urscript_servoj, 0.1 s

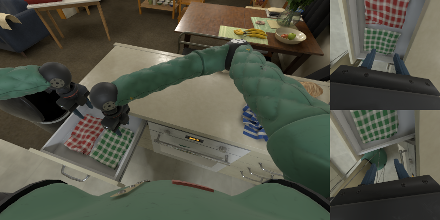R joints 79 7 -96 125 -104 90 -129, 400 186 1056, 0 1 -100, 93 -38 0, 50. L joints 91 80 -106 139 78 -80 -53, 480 369 1067, -1 0 -100, 92 -38 -1, 50. Torso joints 830. Base. Head 0 55. Camera 129 4 1581, 57 0 -82, 0 -100 0
servoj([1.3720, 0.1278, -1.6760, 2.1856, -1.8192, 1.5760, -2.2572]) # right
rq_move(140) # right
servoj([1.5868, 1.4005, -1.8560, 2.4238, 1.3672, -1.3983, -0.9223]) # left
rq_move(138) # left
set_torso([0.830])
set_base([0.000, 0.000, 0.0000])
set_head([-0.0016, 0.9590])

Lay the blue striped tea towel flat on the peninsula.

servoj([1.3697, 0.2132, -1.6672, 2.2365, -1.8221, 1.5806, -2.1537]) # right
servoj([1.5758, 1.3166, -1.8389, 2.4256, 1.3711, -1.4048, -0.8372]) # left
set_base([0.000, 0.000, -0.0012])
